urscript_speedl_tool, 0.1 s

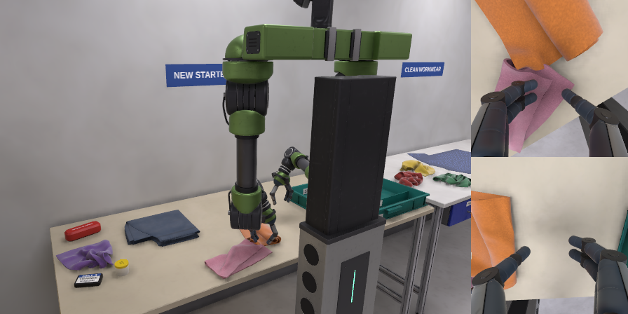R 233 697 1614, 0 100 0, 86 0 52, 60, tips 0 -39 146, 12 38 147, -12 38 147. L 119 758 1328, -9 100 3, 94 10 -33, 37, tips 0 28 145, 12 -26 146, -12 -27 146. Base. Camera 815, 0 28 96, 100 0 0

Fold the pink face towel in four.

speedl(in_tool([0.000, 0.000, 0.000, 0.00, 0.00, 0.00]), a=5) # right
rq_move(133) # right
set_thumb([0.000, 0.000, 0.000]) # right
set_index([0.000, 0.000, 0.000]) # right
set_middle([0.000, 0.000, 0.000]) # right
speedl(in_tool([-0.011, -0.010, 0.024, 0.00, -0.02, -0.22]), a=5) # left
rq_move(180) # left
set_thumb([0.000, 0.000, 0.000]) # left
set_index([0.000, 0.000, 0.000]) # left
set_middle([0.000, 0.000, 0.000]) # left
set_base([0.000, 0.000, 0.00])
